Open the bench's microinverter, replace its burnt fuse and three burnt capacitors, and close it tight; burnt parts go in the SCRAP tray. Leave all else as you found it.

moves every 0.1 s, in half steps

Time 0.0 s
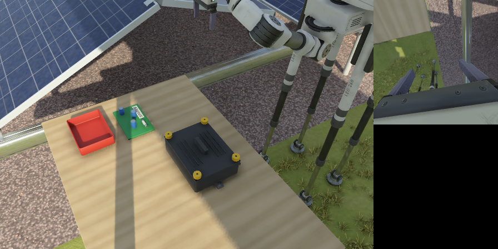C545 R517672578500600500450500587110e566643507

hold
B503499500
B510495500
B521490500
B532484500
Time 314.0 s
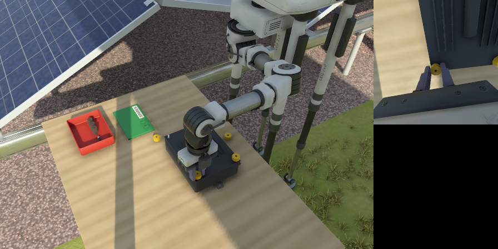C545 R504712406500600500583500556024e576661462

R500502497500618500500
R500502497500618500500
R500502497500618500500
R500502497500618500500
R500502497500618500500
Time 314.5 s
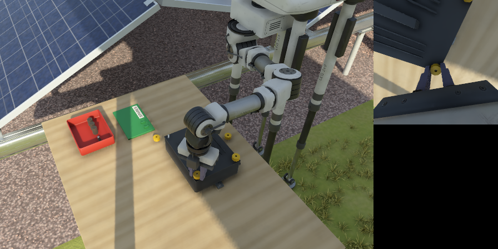C545 R505712406500600500584500445024e577665461

R499502499499618501500
R499502499499616501500
R497502497499618501500
R497502497499618501500
R499502499499618501500
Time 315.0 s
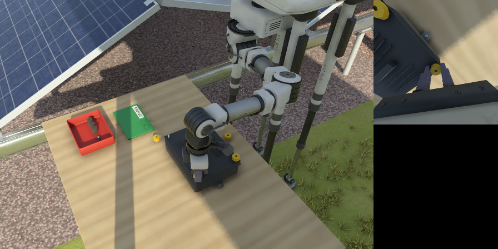C545 R505712406500600500493500400024e577668460

R497502500499618501500
R497502500499618501500
R497502500499618501500
R497502500499618501500
R497502500499618501500
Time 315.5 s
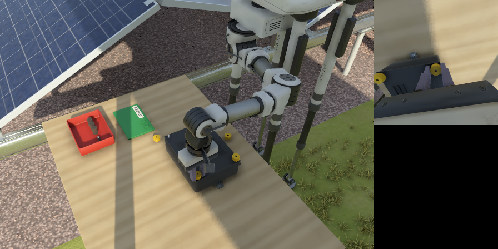C545 R505712406500600500415500448024e576670460

R499502501499620501500
R499502501500612500500
R499502501500574500500
R499502501500534500500
hold
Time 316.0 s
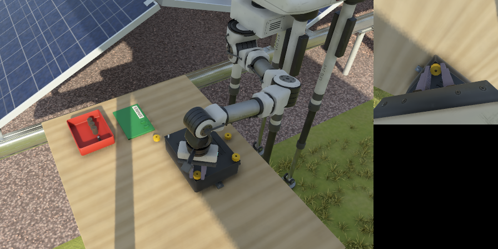C545 R505712406500600500401500516024e576671459

hold
R499502501500506500510
R499502501500506500508
hold
hold
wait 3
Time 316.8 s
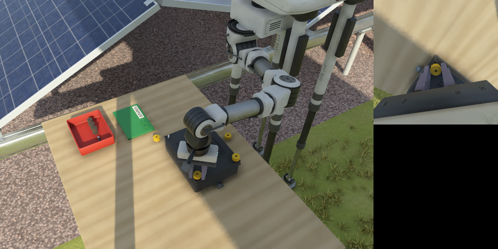C545 R505712406500600500402500518027e576671459

hold
hold
hold
hold
R500482500500498500500
R499466504500492500500e496470504
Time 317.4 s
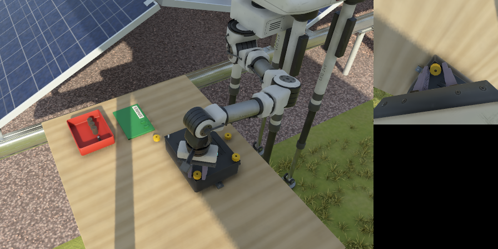C545 R504712406500600500402500519032e576670459

R488458519500470500500e497456509
R474464539500446500500e499460510
R455476568500428500500
R443488589500418500500
R438494598501414501500
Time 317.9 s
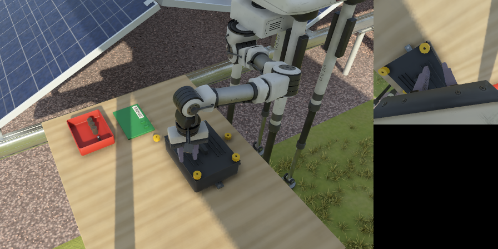C545 R498703417500600500403500477032e575661461

R437500600501414501500
R437502600501414501500e476482499
R435502598500414500500e469484498
R435502598501414501500
R437510597501412501500
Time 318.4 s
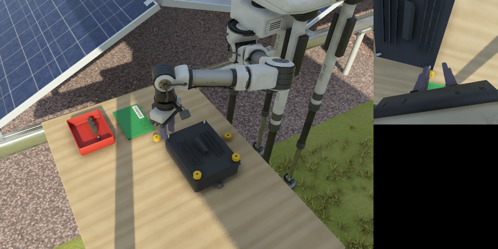C545 R479703446500600499454499411032e568655462

R445530588501406501500
R454550572500402500500e462498497
R472566545501412501500
R485570522501430501500
R496554507501452501500
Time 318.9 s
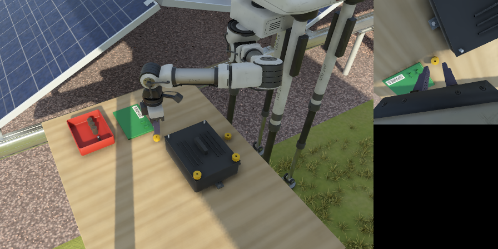C545 R469715461500600500525500403032e560654461

R499534501500472500500
R500516500500488500500
hold
hold
hold
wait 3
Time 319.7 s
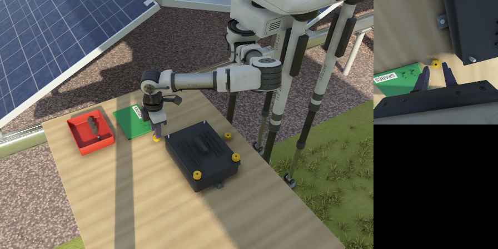C545 R469721462500600500542500409032e560655461

hold
hold
R500516500500498500500
R501532499
R500536497
R500530500
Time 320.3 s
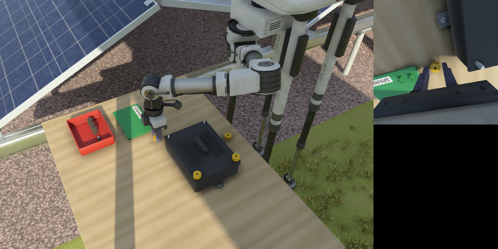C545 R469727461500600500543500410032e560658460

R500518500
R500508500
hold
R500500500
R500500500500500500483
hold
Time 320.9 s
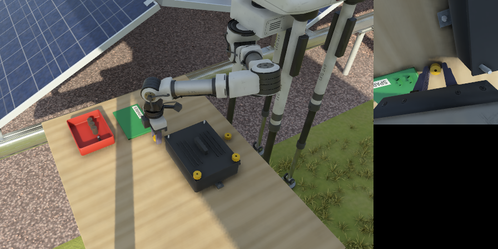C545 R469729462500600500543500410032e560659460

hold
hold
hold
hold
R500480500
R500462500500494500500
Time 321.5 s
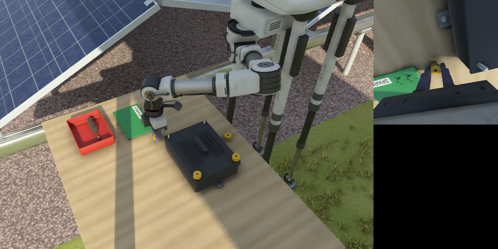C545 R469726462500600500543500410024e560658460

R500450500500464500500e503484506
R501448499500432500500e503494503
R501444496500406500500e503502500
R504440496500392500500e504490504
R505440494500384500500e506492503
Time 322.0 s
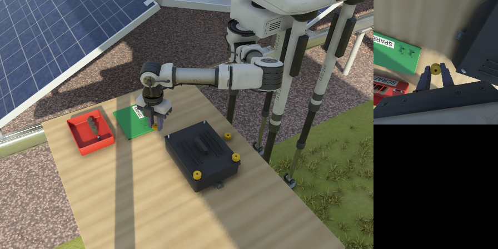C545 R469713461500600500588500453024e561655461

R511442491500384500500e507482507
R514452485501384499500e511488505
R519458480500382500500e514484508
R527472471500382500500e524492506
R537484463500384500500e530500503
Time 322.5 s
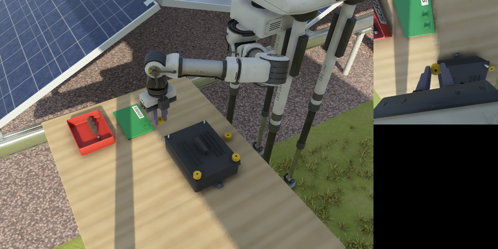C545 R475700455500600500577500564024e565652463

R538496462500396500500e533496506
R534504466500410500500e527488509
R522508480500436500500
R510510490500462500500
R503506497500482500500
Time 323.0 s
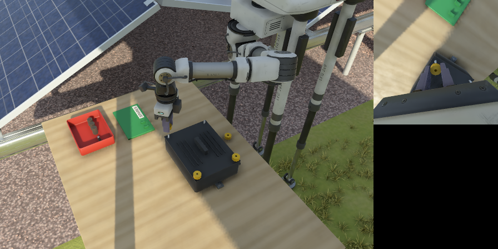C545 R481702449500600500526500596024e571650464

hold
R500500500
hold
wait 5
R500516500500502500500
R500532500
